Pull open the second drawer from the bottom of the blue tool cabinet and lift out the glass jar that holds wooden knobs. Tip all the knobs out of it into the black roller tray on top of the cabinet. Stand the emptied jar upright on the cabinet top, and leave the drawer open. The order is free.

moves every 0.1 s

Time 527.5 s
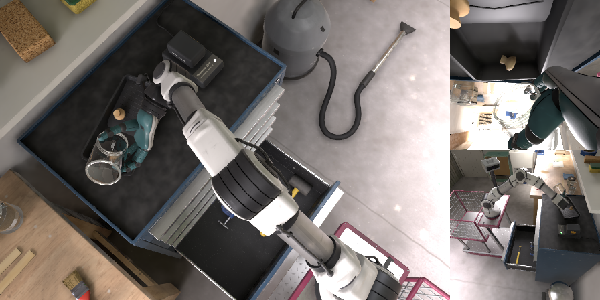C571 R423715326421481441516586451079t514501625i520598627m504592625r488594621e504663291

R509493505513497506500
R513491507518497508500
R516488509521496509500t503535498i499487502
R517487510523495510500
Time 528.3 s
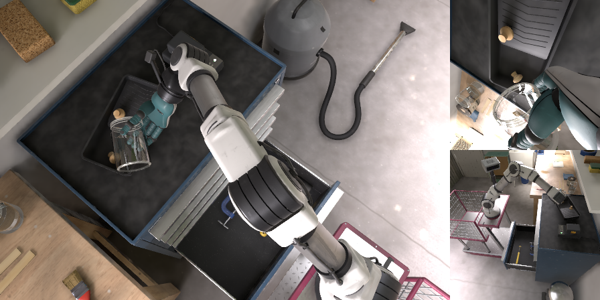C571 R436709334432503427493599511080t514501625i520598627m504592625r488594621e512651284

R521492511525495511500
R523494512525494511500
R524496512525494511500
R525498513525495511500
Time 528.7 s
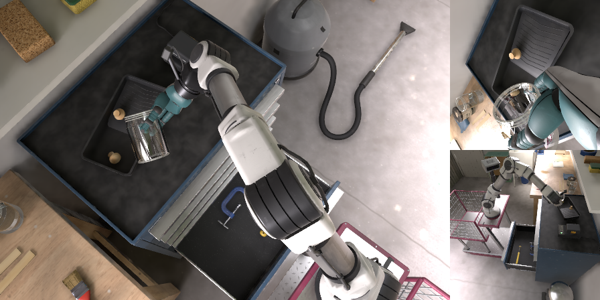C571 R446709340436520425476587544080t514501625i520598627m504592625r488594621e518644280

R525500513525495511500
R526501514524495510500e513489495
R527502514525495510500
R527502513525495510500
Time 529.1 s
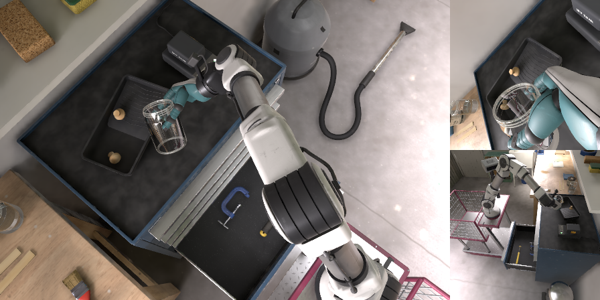C571 R456710346437536431461562568080t514501625i520598627m504592625r488594621e524639278

R528503514525495511500
R528503515525494511500
R528504514525494510500
R526504512525495510500
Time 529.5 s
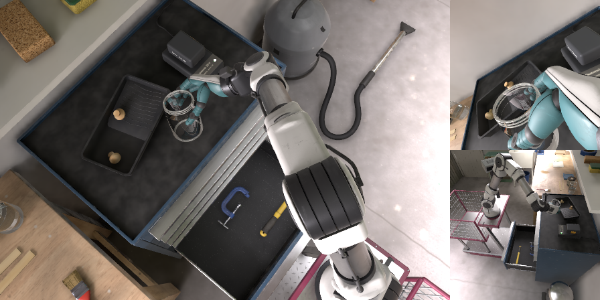C571 R468713353436549441448528581080t514500625i520598627m504592625r488594621e531635279

R520511508522495510500e504502508
R513518505520496509500
R506520501514497506500
R503517499508498503500
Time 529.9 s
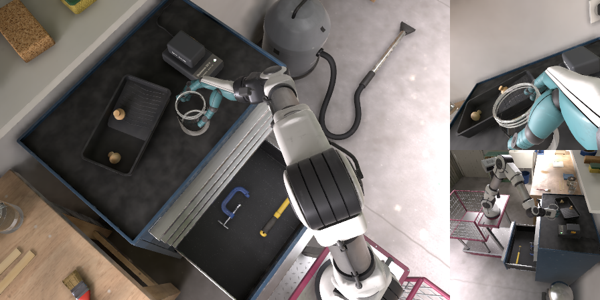C571 R472720355433555451443503582080t514500625i520598627m504592625r488594621e532637282

R500513498503499501500
R499510498
R500504498
hold
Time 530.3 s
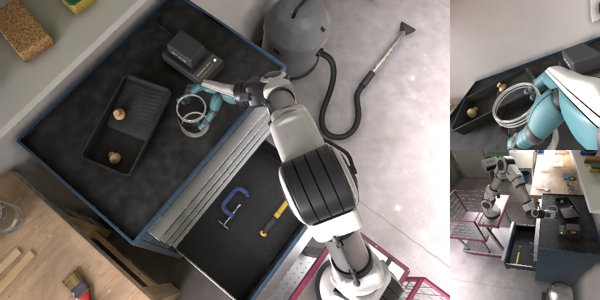C571 R472724355433556452442500581080t514500625i520598627m504592625r488594621e531638285

R500500498500500500500
hold
hold
Rt502527500i499491502m500491500
Rt501509501i500497501m500497500
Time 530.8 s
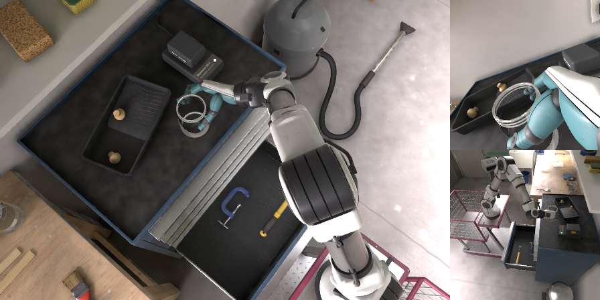C571 R472724355432556452442500581080t515500625i520597627m504592625r488594621e531638285

Rt500499500i500502500m500501500r500501500
Rt499497500m500503500r500504500
Rt500495500m500505500r500506500
Rt500490499i500505499m500514500r500512500
Rt500490498i500507498m500511500
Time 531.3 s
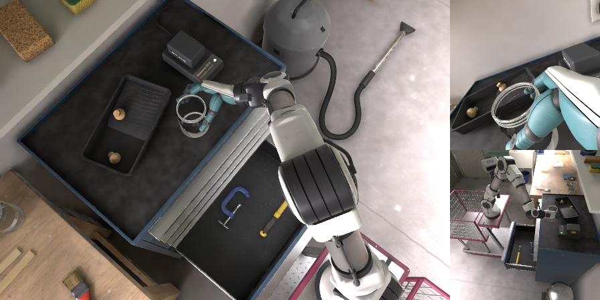C571 R472725355433556452442500581091t515493624i521599626m504599626r488600622e530638285

Rt500494498i500508497
Ri500504499
hold
hold
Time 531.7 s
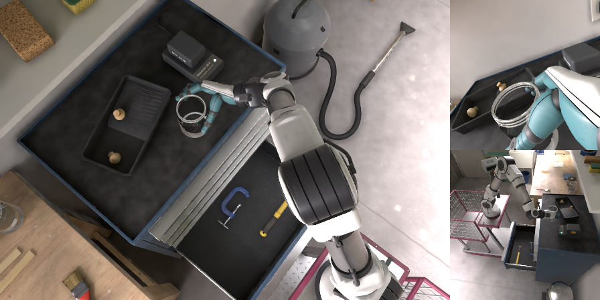C571 R472725355433556452442500581096t515488623i521605624m504606626r488607622e530638285

hold
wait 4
R501498499
R505494502
R511488507
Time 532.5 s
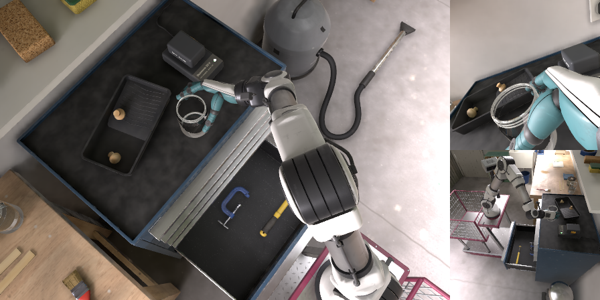C571 R473724356432556452442500581096t515487623i521606624m504606626r488607622e531638285

R518479512
R524473515
R528469516
R531468515
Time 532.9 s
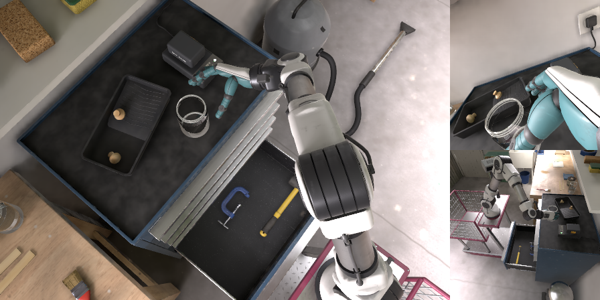C571 R483713363433556452442500581096t515487623i521606624m504606625r488607622e536636286

R532468511e513494500
R531470508
R525477505
R517483503
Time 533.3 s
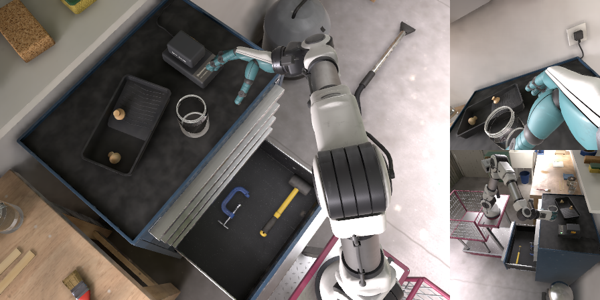C571 R495703366433556452442500582096t515487623i521606624m504606625r488607622e542633285

R508491500
hold
hold
hold
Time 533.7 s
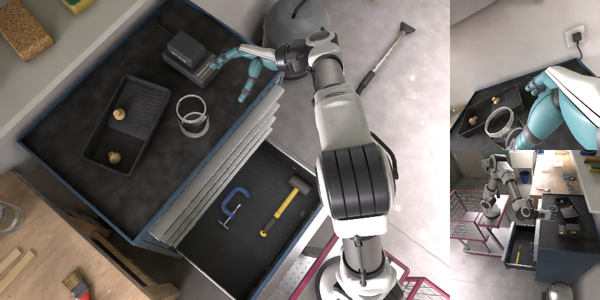C571 R496702367433556452442500581096t515487623i521606624m504606625r488607622e543633285

hold
hold
hold
hold
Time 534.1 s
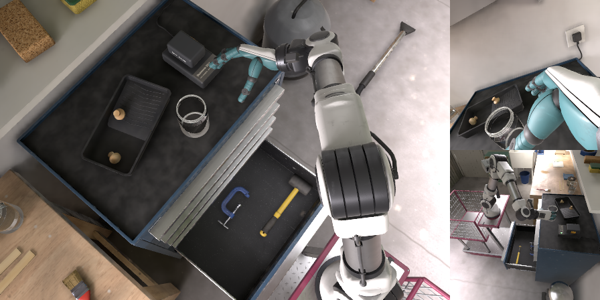C571 R496702367433556452442500581096t515487623i521606624m504606625r488607622e543633285

hold
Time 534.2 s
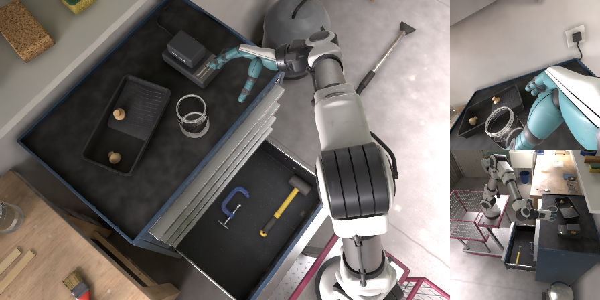C571 R496702367433556452442500581096t515487623i521606624m504606625r488607622e543633285

hold
hold
hold
hold
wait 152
done
